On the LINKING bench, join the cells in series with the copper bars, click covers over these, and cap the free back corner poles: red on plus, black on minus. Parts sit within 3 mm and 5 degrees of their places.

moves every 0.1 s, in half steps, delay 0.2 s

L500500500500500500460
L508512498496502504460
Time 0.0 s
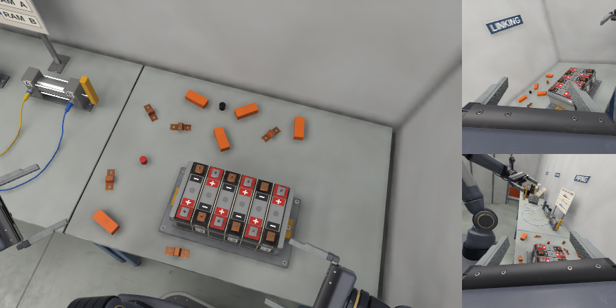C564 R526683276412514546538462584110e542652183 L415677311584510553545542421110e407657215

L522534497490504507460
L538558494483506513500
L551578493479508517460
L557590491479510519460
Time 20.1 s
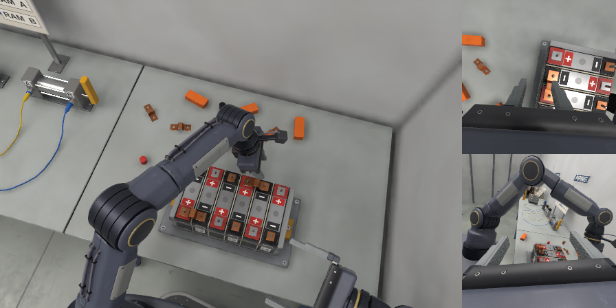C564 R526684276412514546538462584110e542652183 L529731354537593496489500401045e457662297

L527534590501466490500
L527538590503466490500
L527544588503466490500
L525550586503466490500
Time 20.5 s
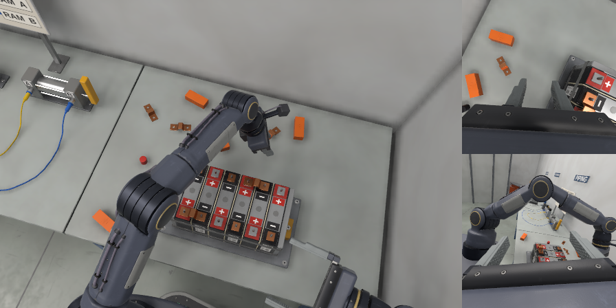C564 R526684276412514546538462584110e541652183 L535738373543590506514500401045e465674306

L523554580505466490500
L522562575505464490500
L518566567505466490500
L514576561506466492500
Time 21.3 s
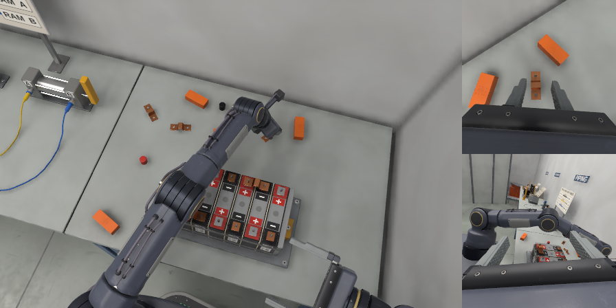C564 R526684276412514546538462584110e541652183 L543765401544584532559500419045e476700317

L498502500
hold
hold
L498516500
L498532500
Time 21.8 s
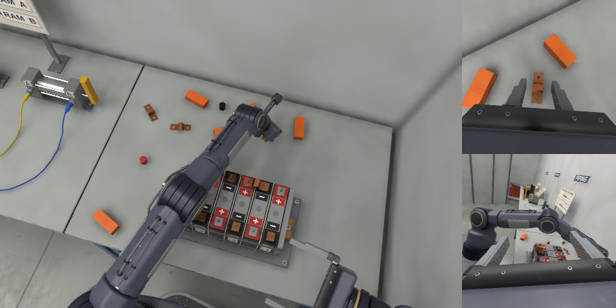C564 R526684276412514546538462584110e541652183 L544767402544583535562500422045e477700317

L496538498
L498530498
L498524498
L498514500
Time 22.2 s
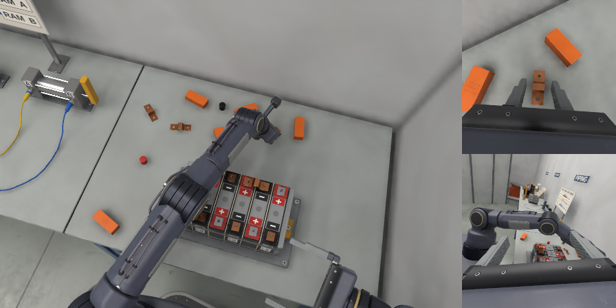C564 R526684276412514546538462584110e541652183 L543774402543583535562500422045e478703318

L498506498
hold
L498498498
L498498500500500500460
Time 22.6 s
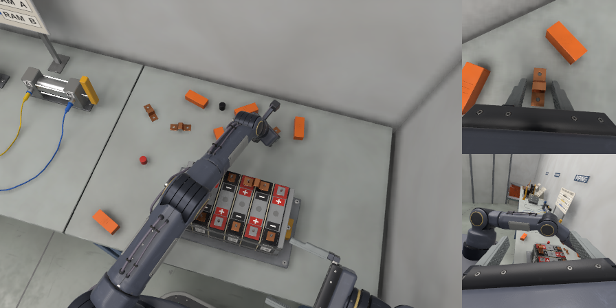C564 R526684276412514546538462584110e541652183 L544777402544583535562500422045e478704318

L496498500500500500460
L496500498500500500460
hold
hold
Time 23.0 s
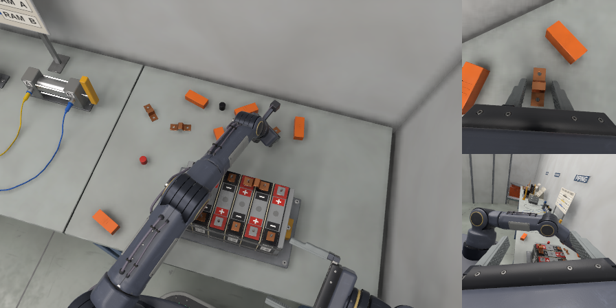C564 R526684276412514546538462584110e541652183 L543777402543583535562500422045e478704318

L498498500500500500465
hold
hold
L498498498
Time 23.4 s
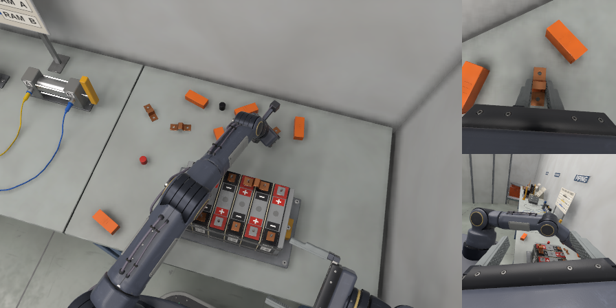C564 R526684276412514546538462584110e541652183 L543777402543583535562500422024e478705318

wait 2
L496476494500504500500
L493452490500508500500
L481428477500518500500
L472420462500526500500
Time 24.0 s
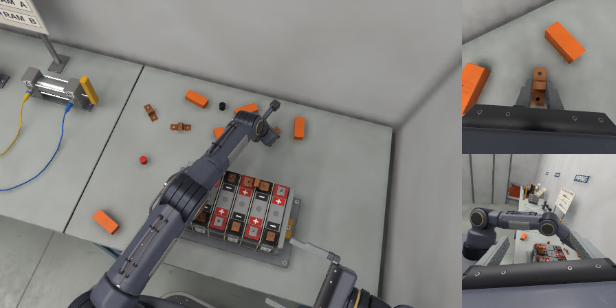C564 R526684276412514546538462584110e541652183 L543773401544583534560500420024e477701317

L461416448500532500500
L454422439500534500500
L448428433500534500500
L444432429498534500500
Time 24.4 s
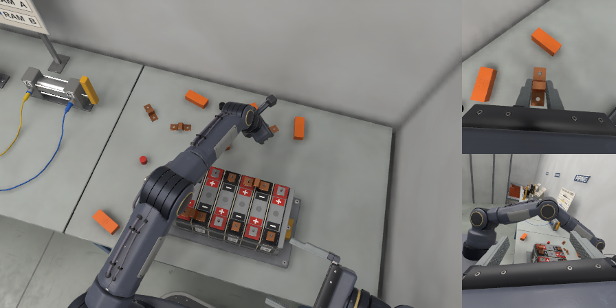C564 R526684276412514546538462584110e541652183 L536756391551583524542501409024e466683314

L442438426498534500500
L439442422500534500500
L437450420500534500500
L435454420498534502500
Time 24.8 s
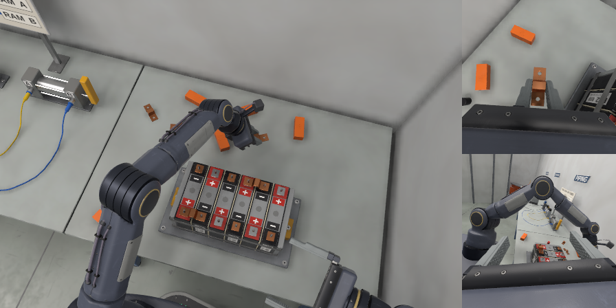C564 R526684276412514546538462584110e542652183 L524743376555583511518501402024e450668307

L433460420498534502500
L435466420498534502500
L437478422500536500500
L446494433500532500500
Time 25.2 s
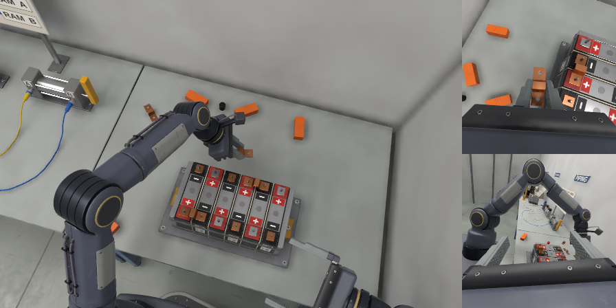C564 R526684276412514546538462584110e542652183 L510734358556583497493501400024e436658299

L463508454498526500500
L479516477498518502500
L493514490498510502500
L496504496500504500500
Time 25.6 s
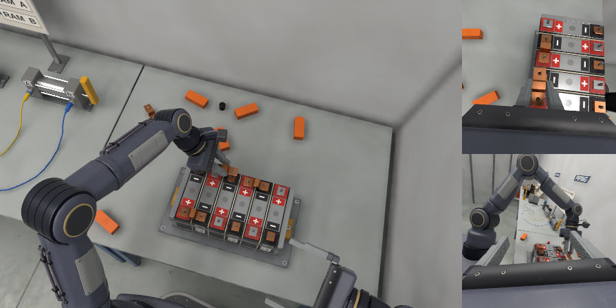C564 R526684276412514546538462584110e542652183 L502735348554583486474500403024e430657297

hold
hold
L498504498
L498510498
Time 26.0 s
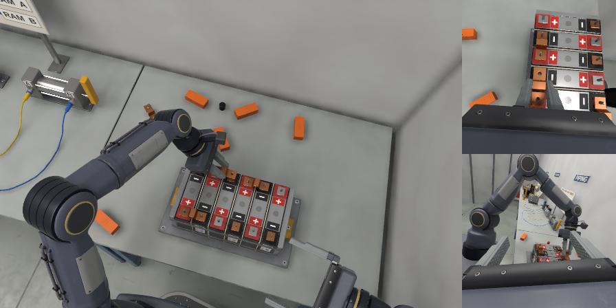C564 R526684276412514546538462584110e542652183 L502736348554583485472500404024e429657297

L498514498
L500514498
L500516498
L498514498
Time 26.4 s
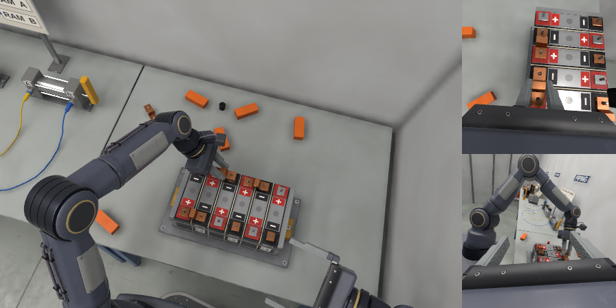C564 R526684276412514546538462584110e542652183 L502739348554583485472500404024e430657298

L498510498
L498508500
hold
hold
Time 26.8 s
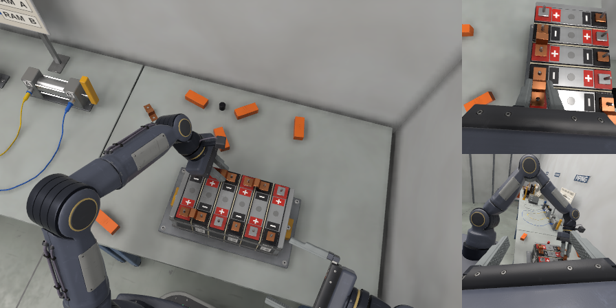C564 R526684276412514546538462584110e542652183 L502741348554583485472500404024e430658299

L498502500500500500512
hold
hold
hold
L498484498500500500509
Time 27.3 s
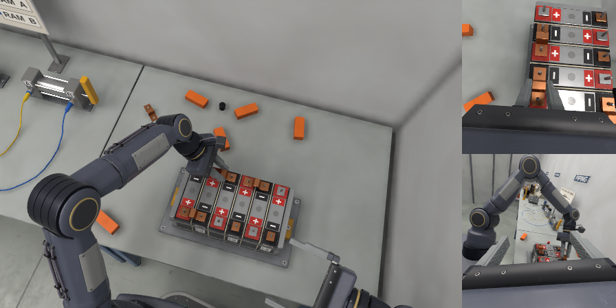C564 R526684276412514546538462584110e542652183 L502742348554583485472500404036e430658299

L498458498
L500454498
L500474496
hold
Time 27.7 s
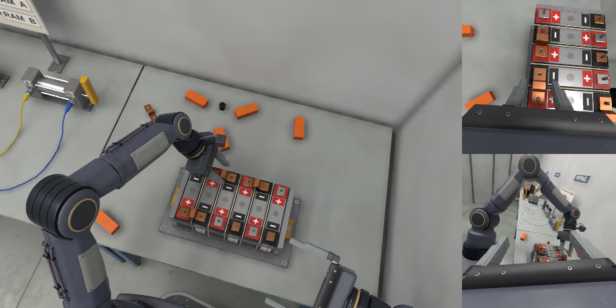C564 R526684276412514546538462584110e542652183 L501736348554583485473500404045e429657297

hold
R498498498 L498498500
R498490498e500490500 L498490500e500490500
R498474498e500474500 L498474498e500476500
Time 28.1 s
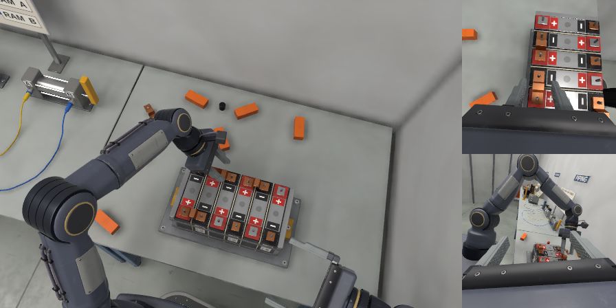C564 R526684276412514546538462584110e542652183 L502735348554583485472500404045e429657297

R498458498e500462500 L500458498e498462500
R498448498e500458498 L498448498e498456498
R498448498e500458498 L498448498e500456498
R500452498e500456500 L498452498e500456498
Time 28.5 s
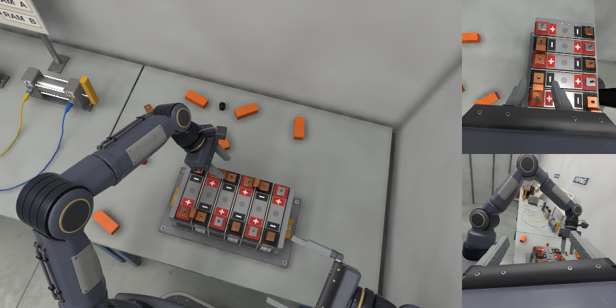C564 R526676276412514546538462584110e541645182 L501727348554583485472500404045e429650296

R498458498e500456502 L498458498e500458500
R498460498e500458502 L500458498e500460500
R498464498e502458502 L500464498e502460502
R498476498e502464506 L498478498e502468504
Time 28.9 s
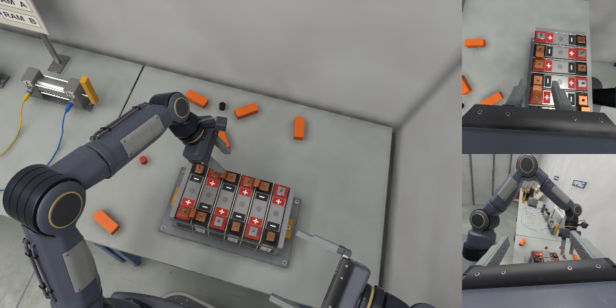C564 R526666276412514546538462584110e541636182 L502717348554583485472500404045e429640296

hold
hold
hold
hold
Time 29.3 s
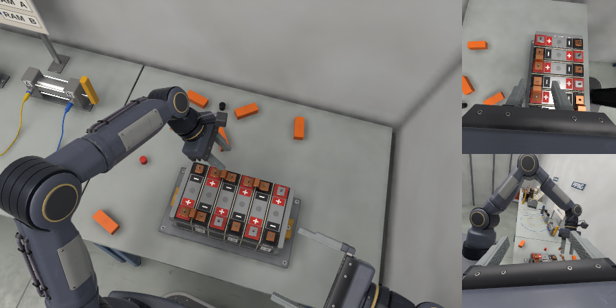C564 R526663276412514546538462584110e541632183 L501715348553583484472500404045e429636297

hold
B503502504
B511508517
B523516534
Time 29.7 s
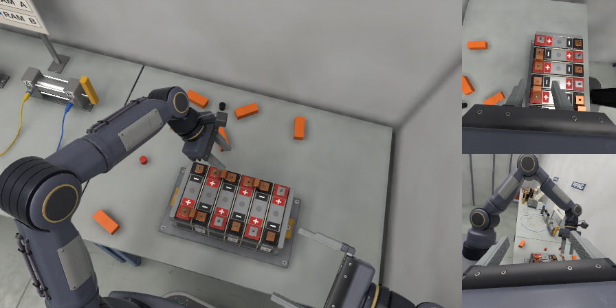C564 R526663276412514546538462584110e541632184 L501714348554583485473500404045e429636297

B533523548
B540528559
B543531565
B543531565
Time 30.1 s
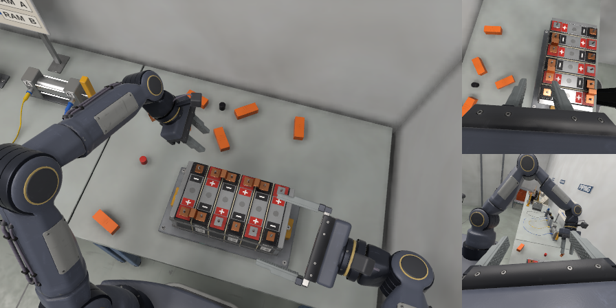C564 R514663299407514534526462589110e542632209 L480715367555583492486500401045e416636307

B539529560
B530522546
L501494492 B521514530
B510506514
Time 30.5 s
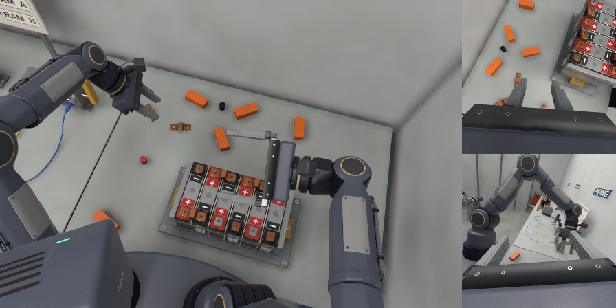C564 R495663326402514517510462592110e538632241 L449715388556583501503500400045e397636316

hold
hold
hold
hold
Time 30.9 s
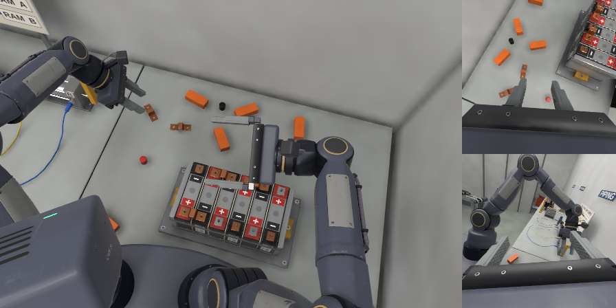C564 R492663328402514515508462592110e538632246 L446714389556583503505500400045e394636317

hold
hold
hold
L508520506
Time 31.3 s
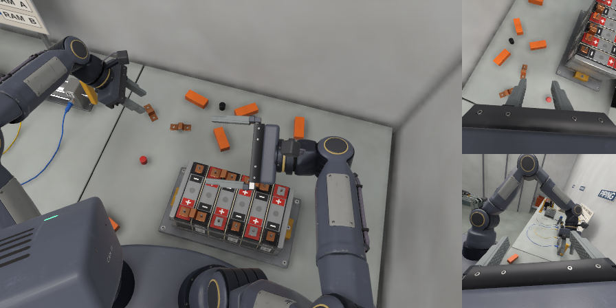C564 R492663329402514515508462592110e538632246 L446714389556583503505500400045e394636317

L519546517499502502500
L530572526499504502500
L535584530501504503500
L537592531501504503500
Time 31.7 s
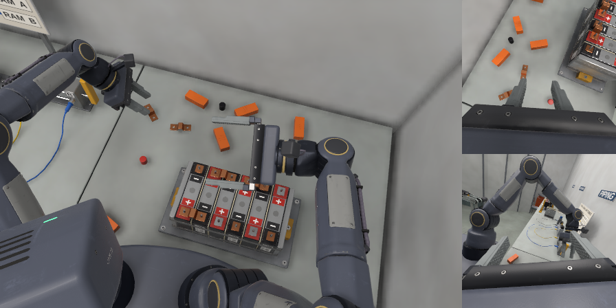C564 R492663329402514515509462592110e538632246 L450724393555584502504499400045e397640324

L540594530501504503500
L537594531501504503500
L535592530501504503500
L535598530501504503500
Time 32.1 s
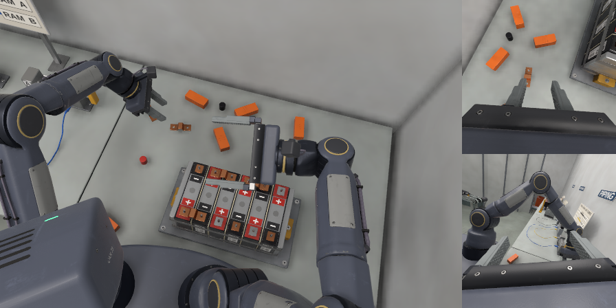C564 R492663329402514515509462592110e538632246 L458744400553585500501500400045e405651338

L534594527501504503500
L525576519
L514554512502502501500
L505528504
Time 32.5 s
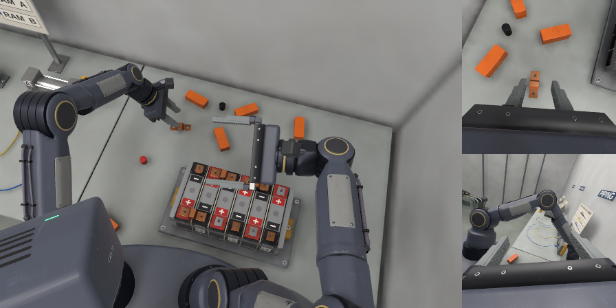C564 R493663329402514515509462592110e538632246 L465764406552586498498499400045e411666349

L500508500
hold
hold
hold
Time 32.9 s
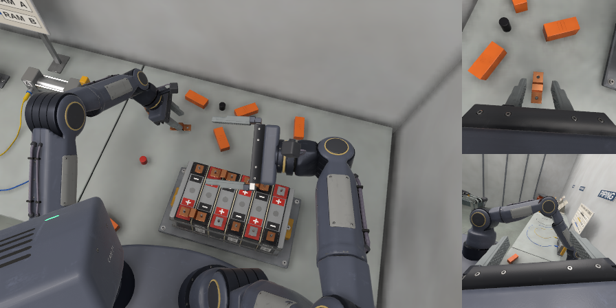C564 R492663329402514515508462592110e538632246 L466768406551586498497500400045e412669350

hold
L498496499
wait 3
L496516498
L496532500
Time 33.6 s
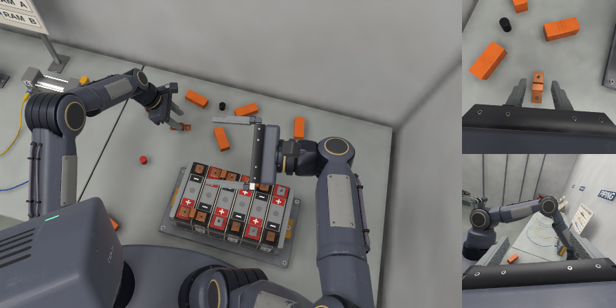C564 R492663329402514515509462592110e538632246 L466767407551586498497500400045e412668350

L496536500
L498532499
L501524498
L500516500
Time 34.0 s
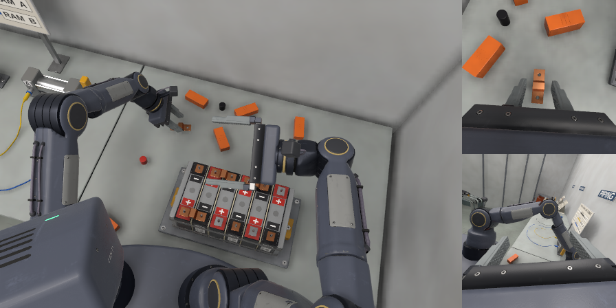C564 R492663329402514515509462592110e538632246 L465774407551586498497500400045e412673353

hold
hold
L499498497500500500460
L499500497500500500460
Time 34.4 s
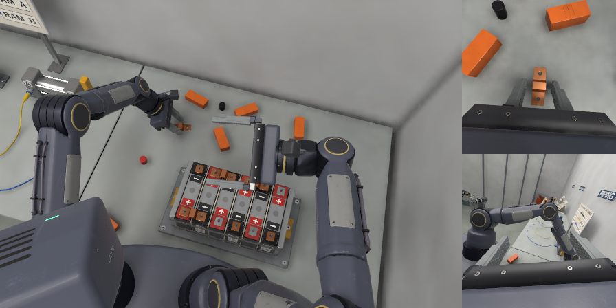C564 R492663329402514515509462592110e538632246 L465777407551586498497500400045e412675353

L499500497500500500460
hold
L499498497500500500461
hold
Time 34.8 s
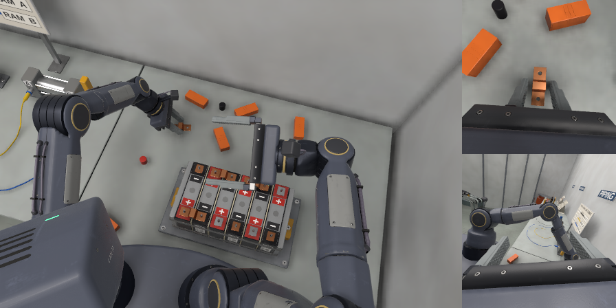C564 R492663329402514515509462592110e538632246 L465777407551586498497500400025e412675353

L498498499
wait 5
R501512513497508497460 L500476496
R505528530493518495460 L500452494
R508544542490524492460 L503428488502502501500
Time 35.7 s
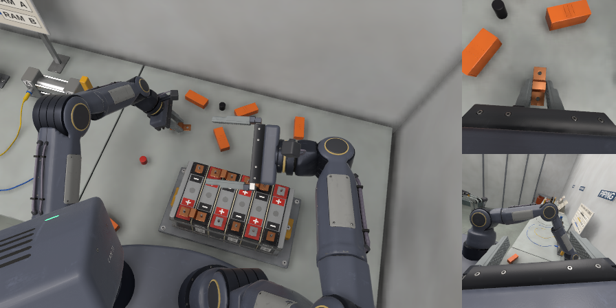C564 R493663329402514515509462592110e538632246 L465777407551586498497500400024e412674353

R513554553488528488500 L507416477500506500500
R512558559486530488500 L515408465500506500500
R512560559485530489460 L519408454500506500500
R514558556485528489460 L522416442500506500500
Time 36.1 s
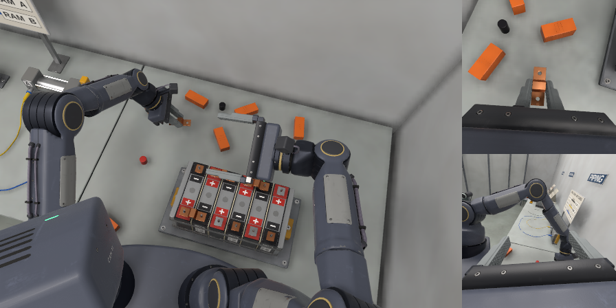C564 R495674340408522531524469592092e537631250 L466761404551586498495500400024e412661346

R515558558484528487500 L526422433498506499500
R513560557484528487500 L530432424498506499500
R514560556483528489500 L532442418500506500500
R516560556481530488500 L534448412500506500500
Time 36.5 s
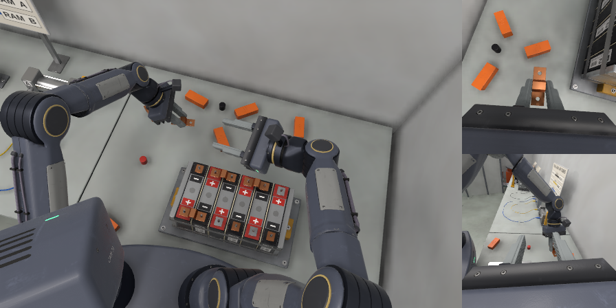C564 R498686353418534546540477589044e537630258 L472744391551586496491500400024e412648334

R516560554479528487500 L535456411499506502500
R515560554479526487500 L536462409499506502500
R515560554479526487500 L537468407498508499500
R515560554479528487500 L538472403
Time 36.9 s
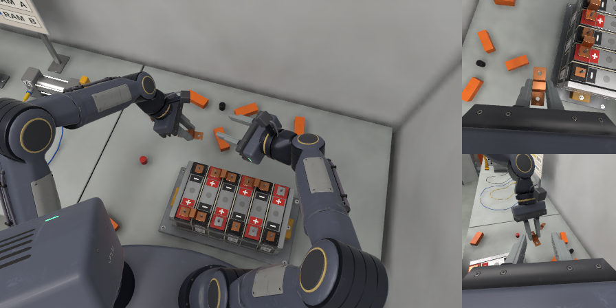C564 R501700365432548555556485582044e537629268 L480733372550586494487501401024e412638322

R513560551478526486500 L537478405500506500500
R514562549477526488500 L539482401500508500500
R515562547477526488500 L539488401
R514562545475526487500 L538494403500506500500
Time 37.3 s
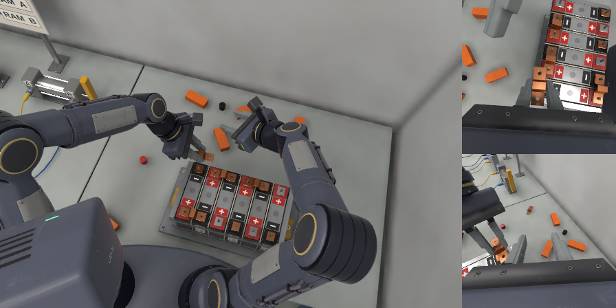C564 R505714377448563557569492572044e535630282 L488728352550586491482500402024e412632312

R513562542475524487500 L539500401500506500500
R510552532478522491500 L539506401498506499500
R509540519482518492500 L538512403498506499500
R504518506490510494500 L531522415501506498500
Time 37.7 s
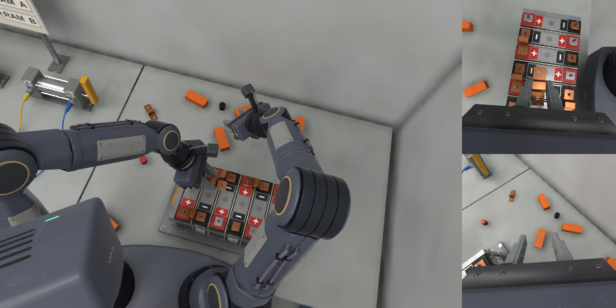C564 R508728387464577552581498559044e527633297 L497728331550586489478500403024e415629305

L525528428501506498500
R499498497500502500500 L516528457500506500500
L507524479
L502514490
